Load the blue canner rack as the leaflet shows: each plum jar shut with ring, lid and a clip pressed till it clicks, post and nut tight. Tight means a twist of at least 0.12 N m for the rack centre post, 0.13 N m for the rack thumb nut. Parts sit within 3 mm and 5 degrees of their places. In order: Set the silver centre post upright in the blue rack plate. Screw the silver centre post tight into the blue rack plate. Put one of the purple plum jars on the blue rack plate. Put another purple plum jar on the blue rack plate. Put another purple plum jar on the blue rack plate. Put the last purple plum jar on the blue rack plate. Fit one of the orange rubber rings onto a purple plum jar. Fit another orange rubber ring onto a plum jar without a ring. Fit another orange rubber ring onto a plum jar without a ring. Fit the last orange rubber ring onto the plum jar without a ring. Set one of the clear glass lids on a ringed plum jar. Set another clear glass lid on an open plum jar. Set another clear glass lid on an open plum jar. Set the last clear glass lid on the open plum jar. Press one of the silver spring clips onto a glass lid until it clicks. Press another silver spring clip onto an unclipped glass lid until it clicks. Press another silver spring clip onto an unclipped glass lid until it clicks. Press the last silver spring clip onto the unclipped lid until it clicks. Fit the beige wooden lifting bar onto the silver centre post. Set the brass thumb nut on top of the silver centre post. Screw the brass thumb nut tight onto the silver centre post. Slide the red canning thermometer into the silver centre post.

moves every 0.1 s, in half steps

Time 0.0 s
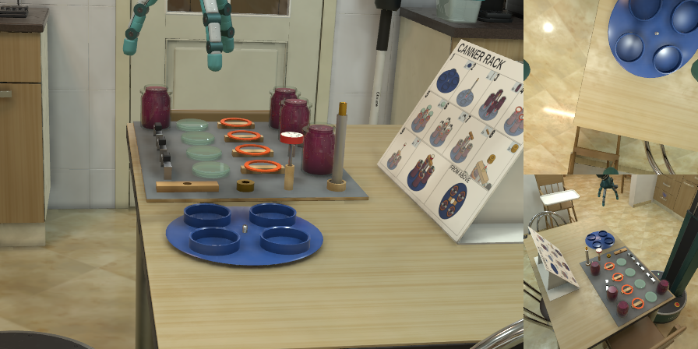C517 R475549546500600500600500493148t500416653i573542653m427542653e449471589

hold
E490498
E464495
E432490
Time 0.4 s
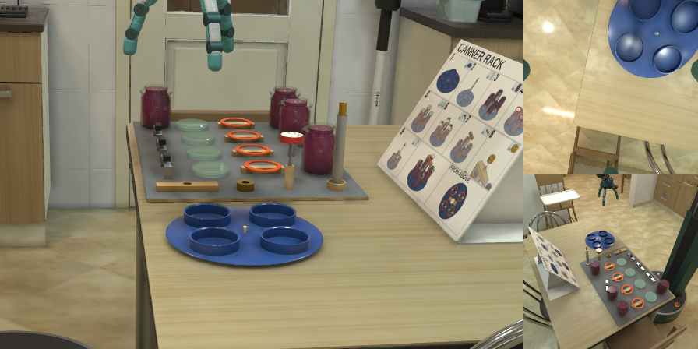C517 R475549546500600500600500493148t500416653i573542653m427542653e449471589

E407487
E401486
E416488
E447492
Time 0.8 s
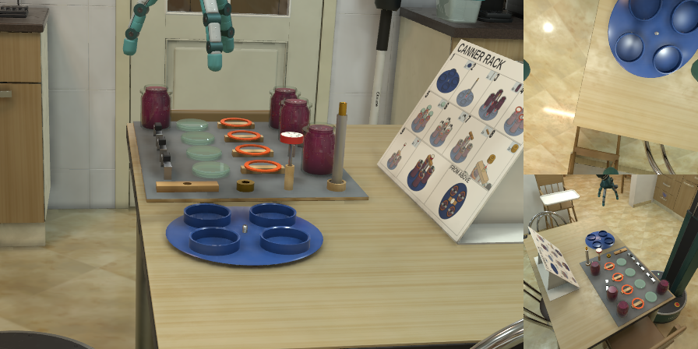C517 R475549546500600500600500493148t500416653i573542653m427542653e449471589

hold
hold
hold
hold
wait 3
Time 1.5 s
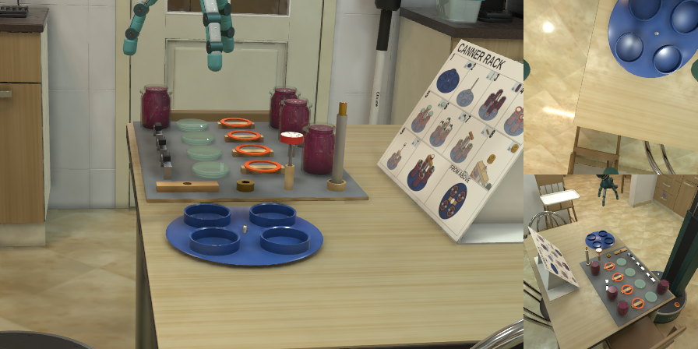C517 R475549546500600500600500493148t500416653i573542653m427542653e449471589

R504502502500498500500
R512508503500492497500
R523518508501484494500
R533524511503476493500
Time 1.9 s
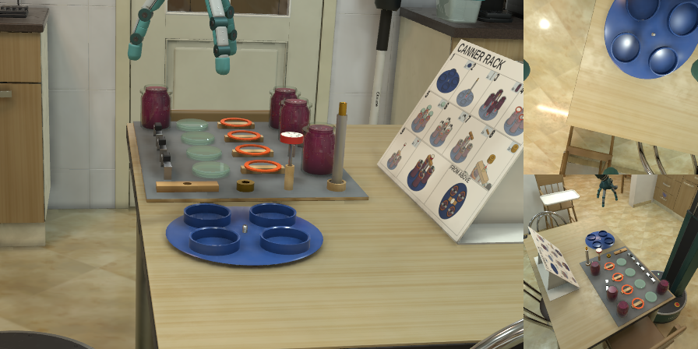C517 R478551547502600501600498499148t500416653i573542653m427542653e449473590

R540530518503468493500
R545536524501462492500e511558529
R548540529501456492500e507564537
R547544538501450492500e505574541
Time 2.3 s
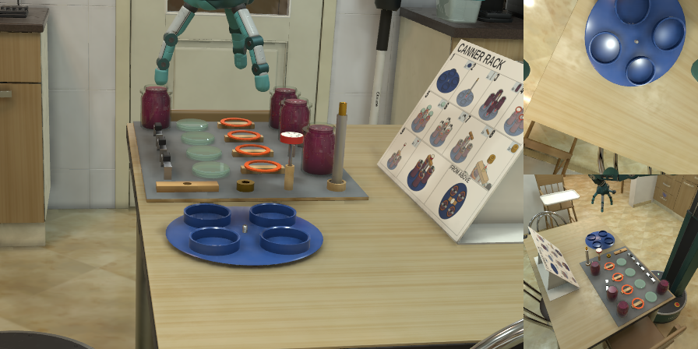C517 R487558552507600504596492526148t500416653i573542653m427542653e451486596

R544542544500446493500e503580545
R538542549499444496500e495582551
R530540552498442497500e490582554
R522536554496442498500
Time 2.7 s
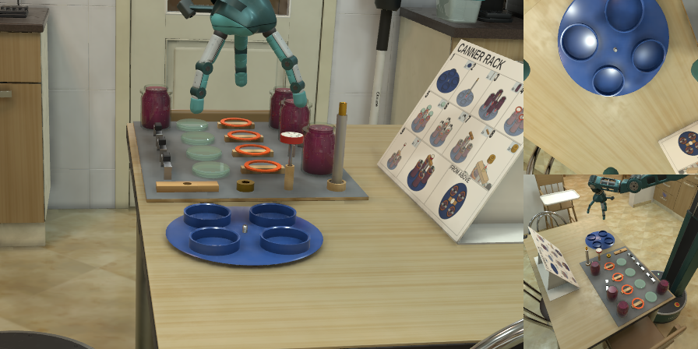C517 R496567562508599507577489563148t500416653i573542653m427542653e450502607

R513530555494444499500
R505526551494448502500
R498522546492454503500
R493516542494458505500
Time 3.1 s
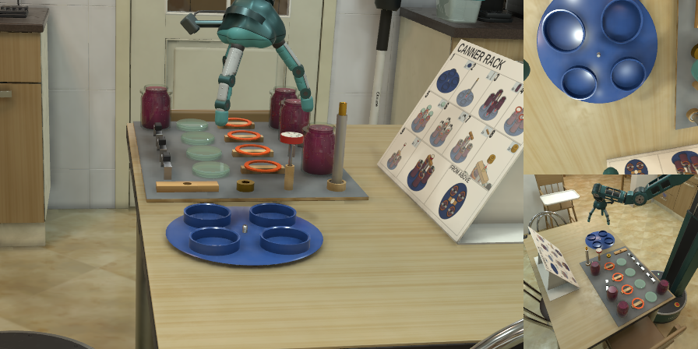C517 R497573573504600505547494588148t500416653i573542653m427542653e445517618

R491512536494464505500
R491508529494470505500
R491506521495478504500
R494502512497486502500
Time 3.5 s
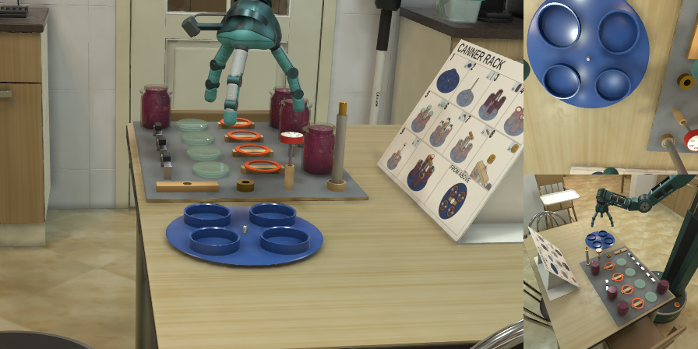C517 R495575579500600501525499597148t500416653i573542653m427542653e440525625

hold
R500500503
R500502500
hold
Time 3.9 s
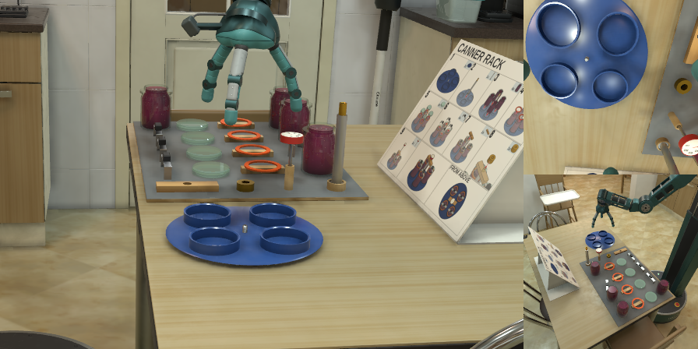C517 R495575580500600500523500597148t500416653i573542653m427542653e440525626

hold
B500500497
B500500486
B500500471
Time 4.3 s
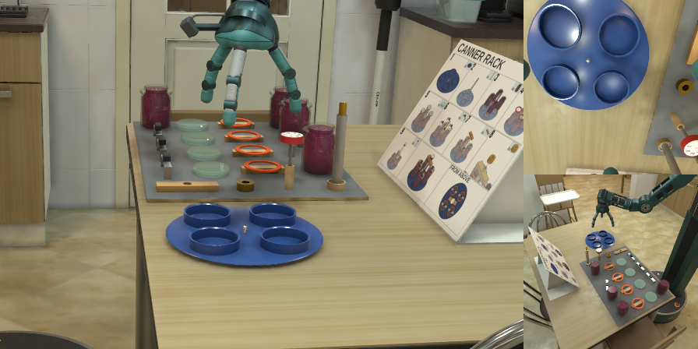C517 R494575578500600500524500597148t500416653i573542653m427542653e439525624

R499500498 B500500457
R498500497 B500500445
B500500436
B500500429
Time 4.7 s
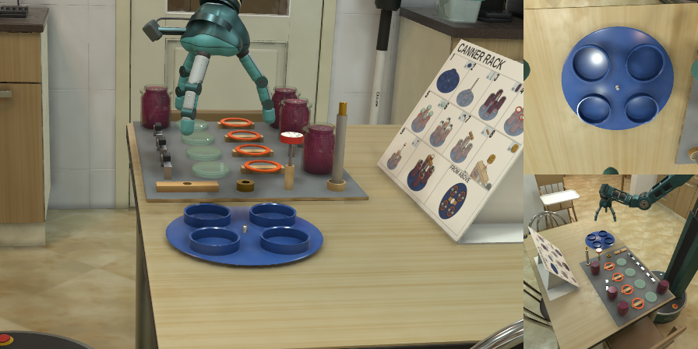C517 R481575560500600500539500592148t500416653i573542653m427542653e434525614

R499498499 B500500426
B500500427
B500500431
B500500437
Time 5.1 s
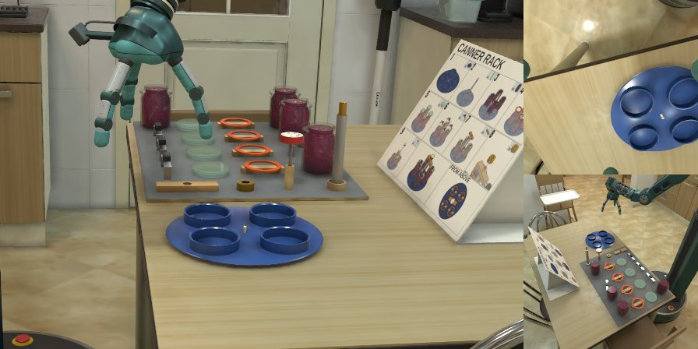C517 R458575537500600500558500582148t500416653i573542653m427542653e425525600

B500500447
R502500501 B500500460
R503500504 B500500474
B501500488
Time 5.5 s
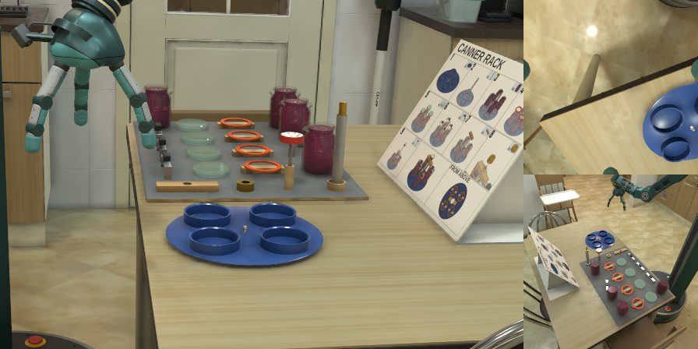C517 R443575527500600500568500573148t500416653i573542653m427542653e418525594

R503500503 B508500498
B522500501
B537500501
B548500501
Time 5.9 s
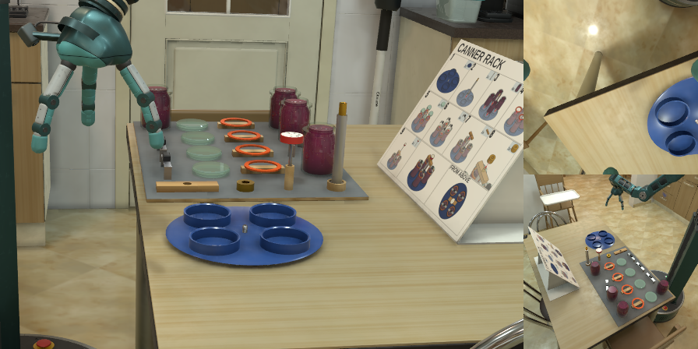C517 R448574523501600500568500573148t500416653i573542653m427542653e424526589

R510508492 B552500501
B548500500
B536500500
B521500500
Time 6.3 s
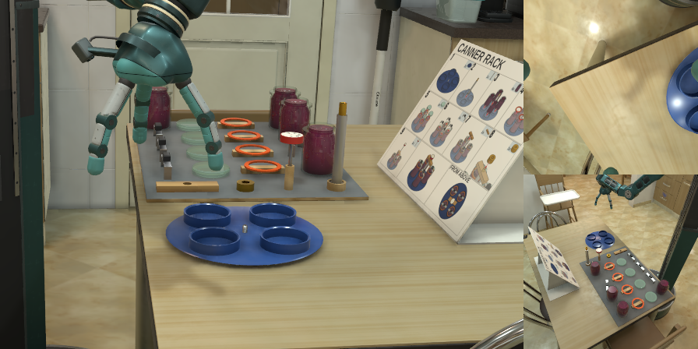C517 R468576510499600501568500573148t500416653i573542653m427542653e441525578

B507500502
B499500509
B498500519
B500500530
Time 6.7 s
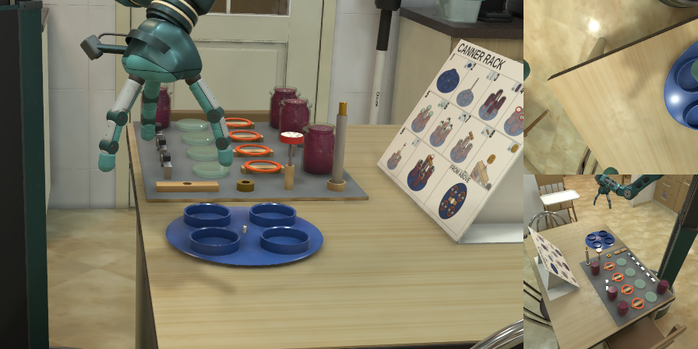C517 R470574513500600500566500575148t500416653i573542653m427542653e444525578

R507502499 B500500539
B500500548
B500500556
R498498503 B500500563
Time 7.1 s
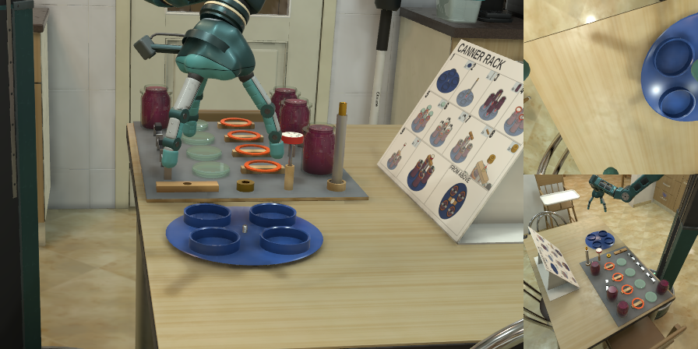C517 R488575524500600500555500583148t500416653i573542653m427542653e451525586

B500500569
R502500501500498500500 B500500574
B500500577
B500500580
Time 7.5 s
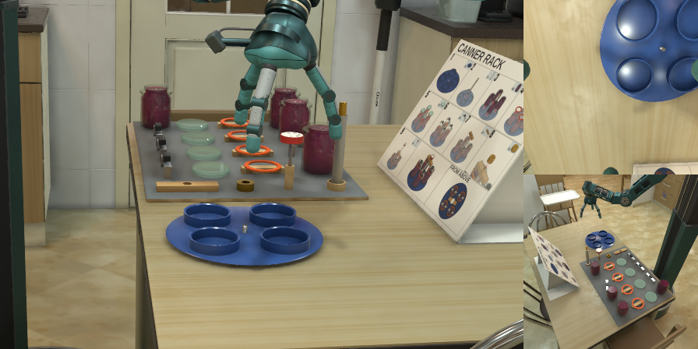C517 R509575547500600500535500594148t500416653i573542653m427542653e461525599

R499500501 B500500581
B500500582
B500500580
B500500577
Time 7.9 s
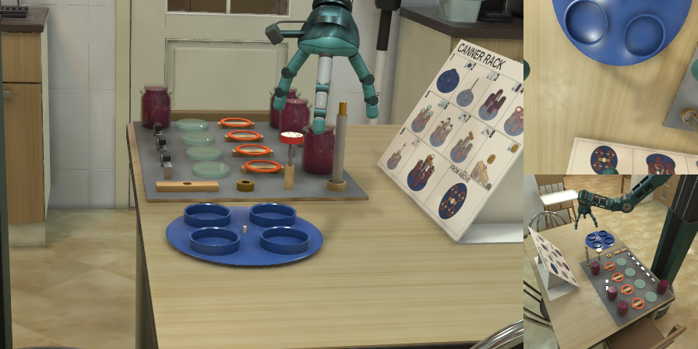C517 R527575578500600500511500599148t500416653i573542653m427542653e467525617

B500500573
B500500568
B500500562
B500500554
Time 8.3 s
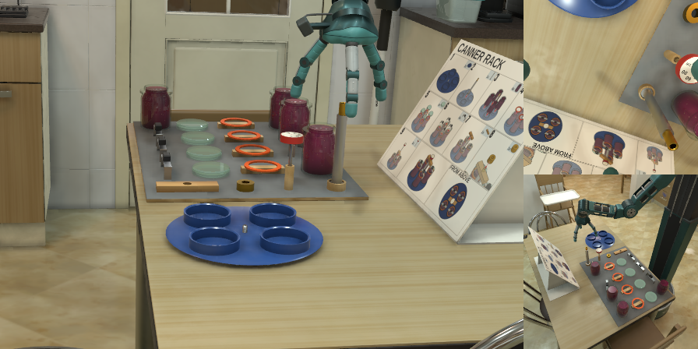C517 R535575606500600500491500600148t500416653i573542653m427542653e469525632

R499498498 B500500546
B500500537
B500500528
R500500498 B500500517
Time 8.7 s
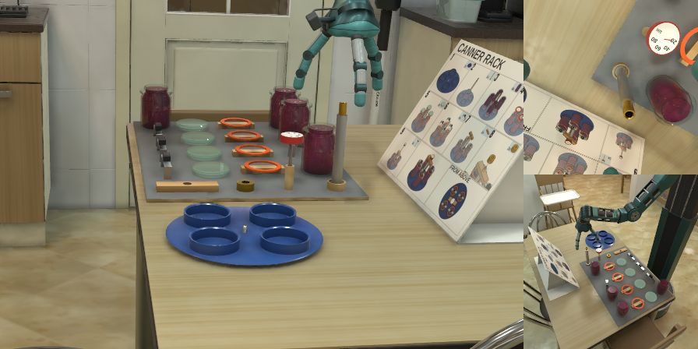C517 R538575623500600500479500598148t500416653i573542653m427542653e469525641

R499500496 B500500507
R499500496500502500500
hold
hold
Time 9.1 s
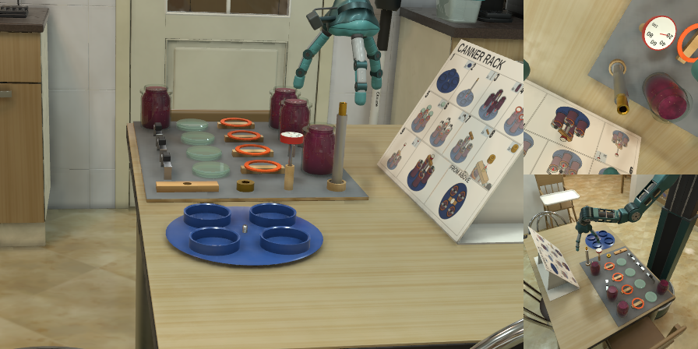C517 R538575624500600500479500598148t500416653i573542653m427542653e469525642

hold
R503504514500498500500t500502500i498499500m502499500
R504506524t500508500i493496500m507496500
R505508528500496500500t500512500i490494500m510494500
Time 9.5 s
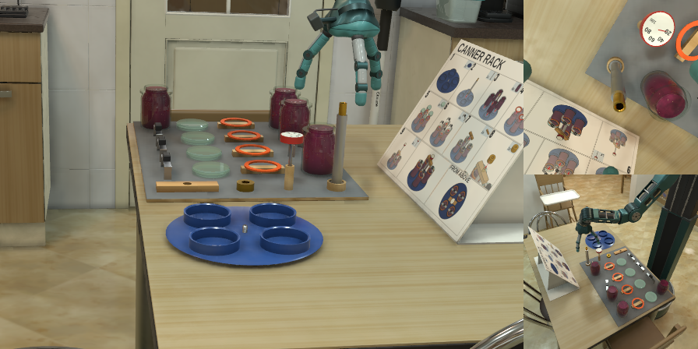C517 R538575627500600500478500598145t500419653i570540653m430540653e469525643

R504508524t500511500i490494500m510494500
R501506514t500508500i491495500m509495500
Rt500505500i491495500m509495500
Rt500505500i491495500m509495500
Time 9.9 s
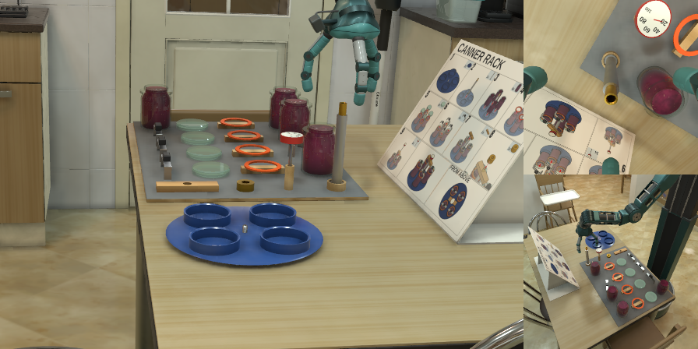C517 R539577630500600500477500597118t500431653i558533653m442533653e469525644

R500500500t500506500i491495500m509495500
Rt500507500i491495500m509495500
Rt500508500i490494500m510494500
Rt500508500i490494500m510494500
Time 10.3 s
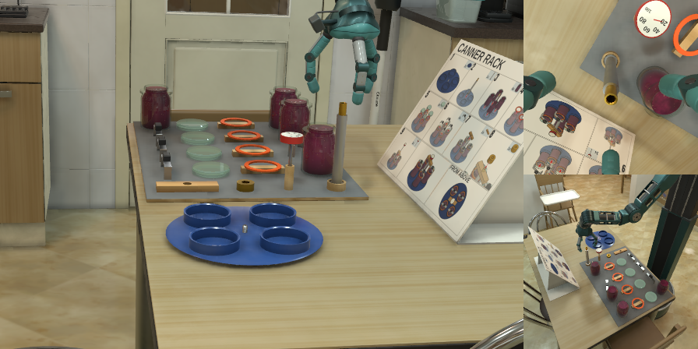C517 R539577630500600500477500597096t500439653i547527653m453527653e469525644

Rt500508500i490494500m510494500
Rt500508500i490494500m510494500
Rt500508500i490494500m510494500
Rt500510500i495497500m505497500
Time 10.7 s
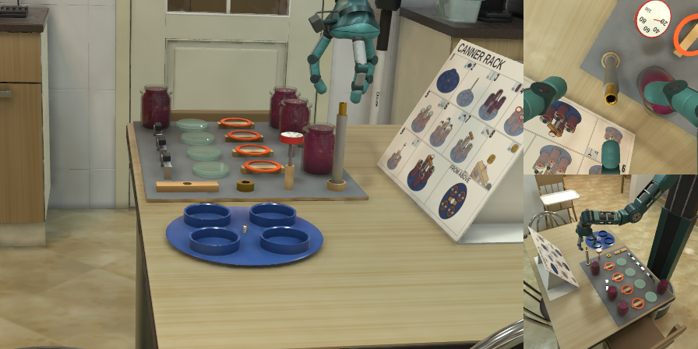C517 R539577630500600500477500597071t500449653i535520653m465520653e469525644

Rt500512500i496498500m504498500
Rt500508500
Rt500507498i488493496m512493496
R500508500t500503500i497498500m503498500
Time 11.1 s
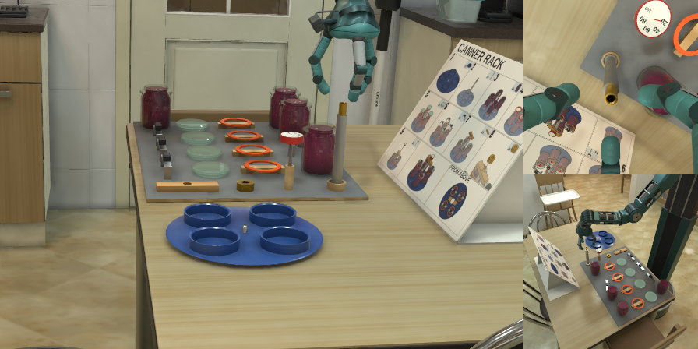C517 R539577630500600500477500597056t500461653i530517652m470517652e469525644

R500546502t500507500i494497500m506497500
R498582502500498498500t500511500i493496501m506496501
R498578502t500512500i490494500m510494500
R500552500t500512500i490494500m510494500
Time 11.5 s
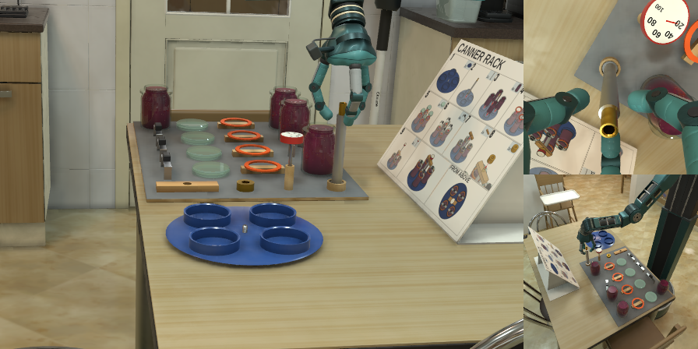C517 R538590630500600500476500597035t500472652i521512652m479512652e469525644

R502528500t500511500i490495500m510494500
R500516500t500512500i496498500m504498500
Rt500505500i496498500m504498500
Rt500502499i496498498m504498498
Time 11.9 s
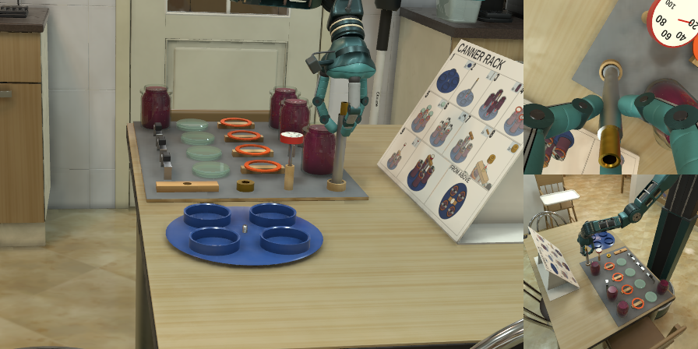C517 R539594630500600500476500597016t500484653i514508653m486508653e469525644

Rt500510494i482490490m517490490
Rt500520488i473484480m526485481
Rt500521488i472484479m527485480
Rt500521487i471484478m527485479
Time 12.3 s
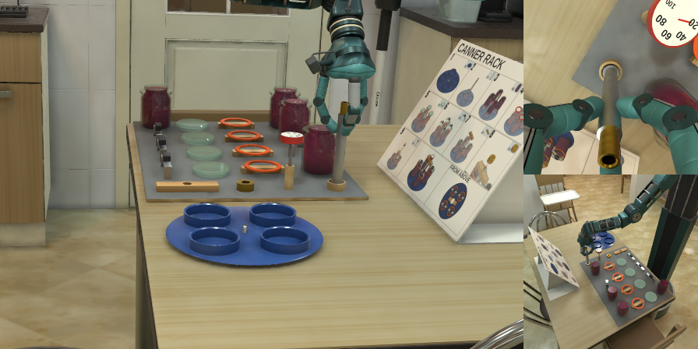C517 R539594630500600500476500597012t500485651i512507652m489506651e469525644

Rt500515492i478487485m521488486
Rm520489487
Rt500516492i477487484m521488486
hold
R500498502
hold
